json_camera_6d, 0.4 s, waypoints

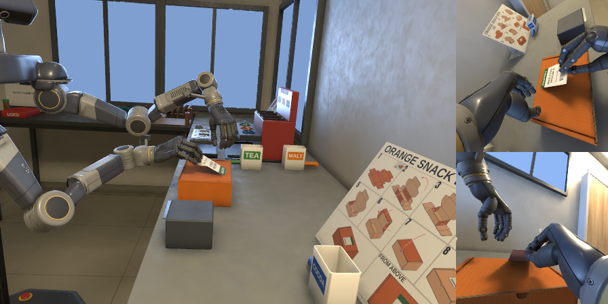R -97 13 1082, 87 39 30, 49 -67 -55, 0, tips 15 39 124, 21 49 125, 5 54 124, -13 53 121, -28 50 109. L -32 -28 1167, -5 97 23, -58 -22 79, 32, tips 15 -23 125, 21 -70 125, 4 -70 125, -12 -71 122, -28 -73 109. Base. Camera 1204, 6 -97 -25
{"right": {"position": [-0.097, 0.013, 1.082], "rotation": [0.015, -0.629, 0.777, 0.490, -0.673, -0.554], "gripper": 0.000, "thumb": [0.015, 0.039, 0.124], "index": [0.021, 0.049, 0.125], "middle": [0.005, 0.054, 0.124], "ring": [-0.013, 0.053, 0.121], "little": [-0.028, 0.050, 0.109]}, "left": {"position": [-0.032, -0.028, 1.167], "rotation": [-0.817, 0.099, -0.569, -0.575, -0.217, 0.788], "gripper": 0.032, "thumb": [0.015, -0.023, 0.125], "index": [0.021, -0.070, 0.125], "middle": [0.004, -0.070, 0.125], "ring": [-0.012, -0.071, 0.122], "little": [-0.028, -0.073, 0.109]}, "base": [0.000, 0.000, 0.000]}

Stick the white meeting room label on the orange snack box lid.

{"right": {"position": [-0.110, 0.040, 1.090], "rotation": [0.016, -0.628, 0.778, 0.490, -0.673, -0.554], "gripper": 0.000, "thumb": [0.016, 0.046, 0.122], "index": [0.021, 0.045, 0.124], "middle": [0.005, 0.052, 0.122], "ring": [-0.013, 0.053, 0.121], "little": [-0.028, 0.049, 0.109]}, "left": {"position": [-0.032, -0.028, 1.167], "rotation": [-0.817, 0.100, -0.569, -0.575, -0.218, 0.788], "gripper": 0.031, "thumb": [0.015, -0.023, 0.125], "index": [0.021, -0.070, 0.125], "middle": [0.004, -0.070, 0.125], "ring": [-0.012, -0.070, 0.122], "little": [-0.027, -0.073, 0.109]}, "base": [0.000, 0.000, 0.000]}
